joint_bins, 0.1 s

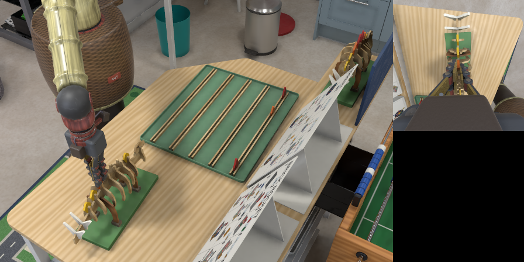R joints 31 45 20 56 1 59 38, 682 -384 204, 0 1 -100, -94 -35 0, 5. Torso joints 294. Base. Camera 1472 -710 1171, -53 47 -71, 69 72 -3

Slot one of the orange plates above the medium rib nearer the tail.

128 128 128 128 128 128 128 38 128 128 128 128
